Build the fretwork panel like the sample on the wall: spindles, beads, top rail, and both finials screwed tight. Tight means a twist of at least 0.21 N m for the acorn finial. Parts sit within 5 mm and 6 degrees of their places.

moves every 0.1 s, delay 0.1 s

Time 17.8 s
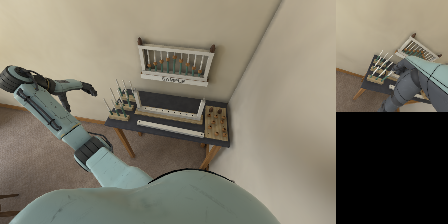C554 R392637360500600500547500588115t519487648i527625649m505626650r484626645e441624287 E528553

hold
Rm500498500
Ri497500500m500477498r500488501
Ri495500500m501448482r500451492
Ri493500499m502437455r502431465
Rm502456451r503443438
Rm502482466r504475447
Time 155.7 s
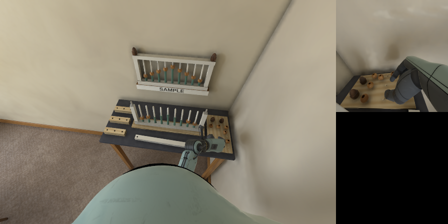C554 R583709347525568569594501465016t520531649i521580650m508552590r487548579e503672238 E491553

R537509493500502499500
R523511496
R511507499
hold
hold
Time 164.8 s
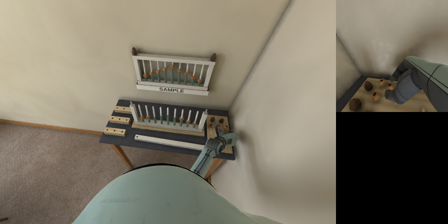C554 R600713360509568573599500488016t519532649i520581650m508553590r487548579e512671250 E491553

hold
hold
R506507504t500499500i499501500
R511513507t500497500i499503500
R509515506t500497500
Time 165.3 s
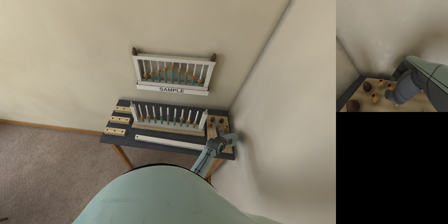C554 R602715361509568573599500487017t519531649i520582650m508553590r487548579e514671252 E491553

R504515503
R502511501
R500507500
hold
hold
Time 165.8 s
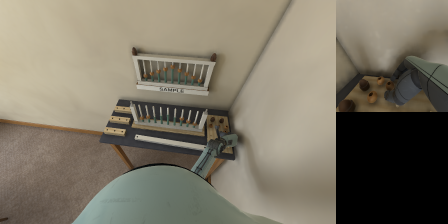C554 R604721363509568573599500487021t519528649i520584650m508553590r487548579e517670255 E491553

hold
R500501500t500505500i500495500
Rt500506500i501494500
Rt500506500i501494500
Rt500505500i501494500
Rt499500500i500498500
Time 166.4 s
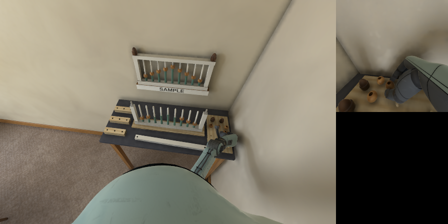C554 R604722363509568573599500487013t520533649i521579651m508553590r487548579e517670255 E491553

Rt500504499i501495499m500500499r500500499
Rm500500496r500500497
R500498500t500506499i501494499r500500496
R499485500i500495499m500500496
R498472500m500500497r500501497
R492472499m500500497
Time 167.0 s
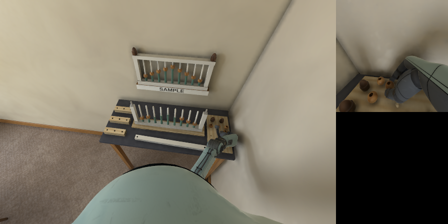C554 R604719362509568573599500487012t520534649i521577651m508553586r487549576e516670254 E491553

R483478498
R471477497500501500500
R462474496500502500500
R457472496i501494499m500500499r500500499
R456472497500501500500t500507498i501494498
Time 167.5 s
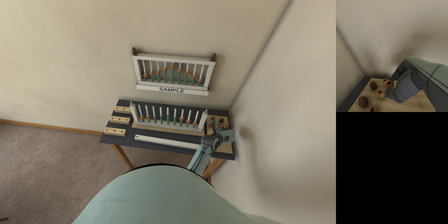C554 R592704361511568572599500485012t520534649i521577651m508553583r487550574e509672248 E491553

R455473498500501500500m500500498r500500498
R454475499501501500500
R453476500t501506499
R453476501500501501500
R453477502
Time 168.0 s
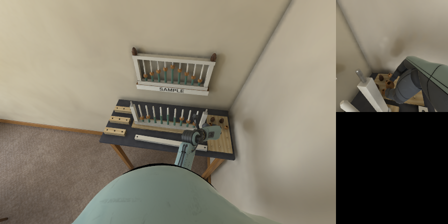C554 R567690359513568572598499483011t520534649i521577650m508553581r487550572e503672240 E491553

R452479504500501500500
R451481506
R451481507500500501500
R450483508500501501500
R450484511
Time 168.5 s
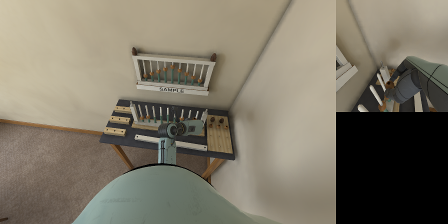C554 R540678361515568572598500480012t520534649i521577650m508553581r487550571e502672242 E491553

R450486513
R450487514499501500500
R450488515
R449489517500501501500
R449490518500501501500
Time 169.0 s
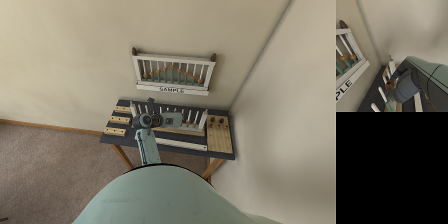C554 R513670367518568571597499477012t520534649i521577650m508553581r487550571e497671256 E491553

R450491519500501500500
R452492521500501500500
R455494520500501501500i500495499
R466498515i501494499
R478502509i501495499
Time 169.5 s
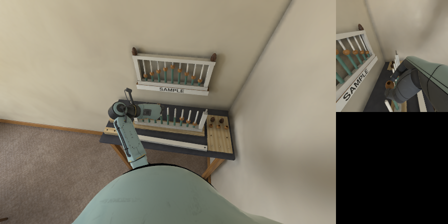C554 R486666377520568571596499474012t520534649i521577650m508553581r487550571e483664272 E491553

R490502504500500501500i501494499
Rt501505499i500495499m500500501r500500501
R500500501
hold
hold
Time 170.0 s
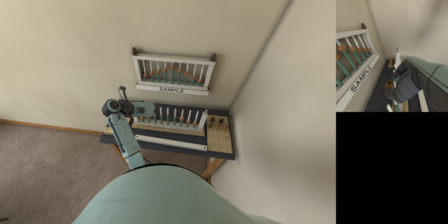C554 R480666379520568571596500473012t520534649i520577651m508553581r487550572e480662276 E491553

R500501501
R500502501
R500505501
R500508500
R500513500
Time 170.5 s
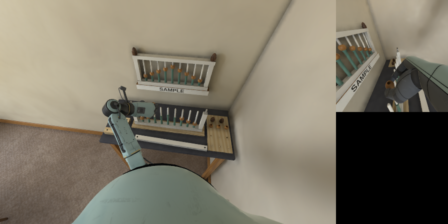C554 R480667380519568571596500473012t520534649i520577651m508553581r487550572e480662275 E491553

R500518500
R500527500
R500535500
R500540499
R500539499
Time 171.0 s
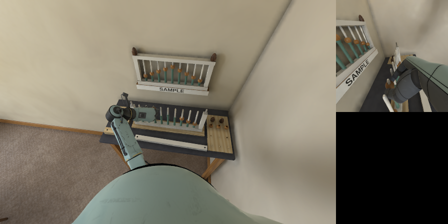C554 R480680380520568571596500473012t520534649i520577651m508553581r487550572e481664273 E491553

R500531499
R500521500
R500510500
hold
hold
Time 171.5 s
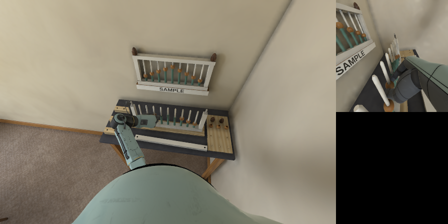C554 R480695380520568571596500473012t520534649i520577651m508553581r487550572e482665271 E491553

R500500500t500504499i501496499
R500501500t500501500i500499500
Rt500499500i500501500
hold
Rt500499500i500501500
